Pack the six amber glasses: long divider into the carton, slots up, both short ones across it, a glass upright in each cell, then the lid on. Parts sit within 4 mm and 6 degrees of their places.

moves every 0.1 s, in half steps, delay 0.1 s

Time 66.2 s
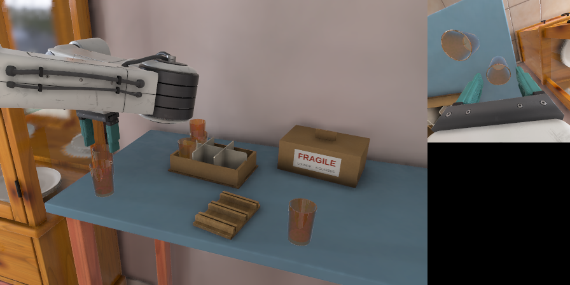C523 R424597466500600500411500545073e476540397

hold
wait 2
R499500499500500500475
hold
hold
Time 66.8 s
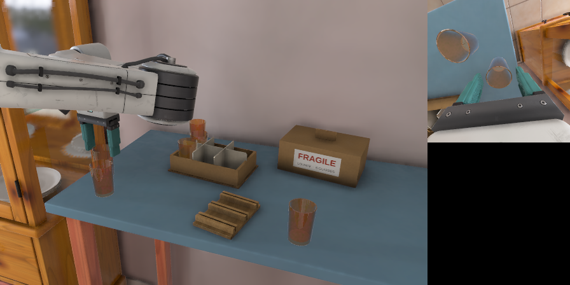C523 R424599465500600500411500545073e476540397

hold
hold
hold
hold
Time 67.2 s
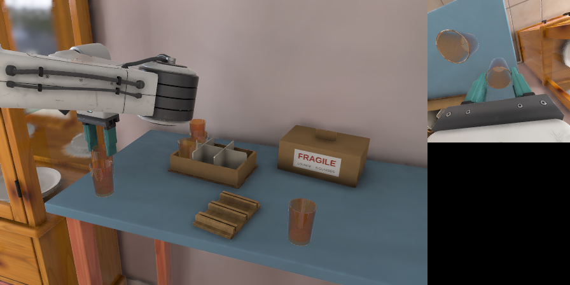C523 R424599465500600500411500545051e476540397

R500498500500500500495
R501488501
R503472500
R508450500
R521428497
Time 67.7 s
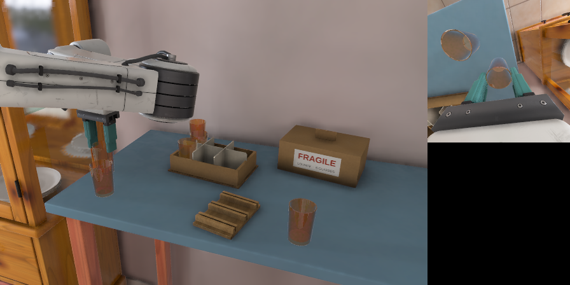C523 R425593465500600500411500545051e477538397

R542420498
R565426496e523450472
R585444495e523460462
R597462493e523476453
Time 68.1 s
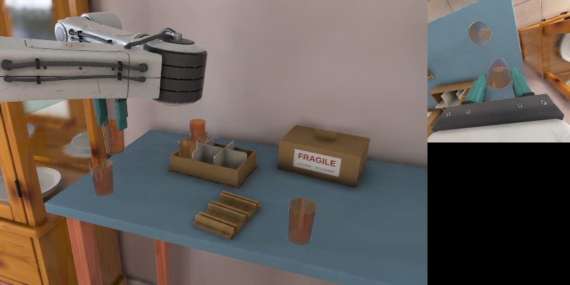C523 R435580465500600500411500545051e480530393

R603478493e520484454
R606488493e517488457
R607492494e515492460
R607492494e511496467
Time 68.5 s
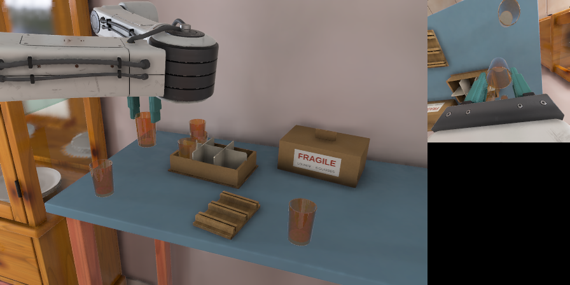C523 R457576463499600500411499545051e485526384

R604490494e510492468
R604490494e507490477
R606492493e506488481
R606492493
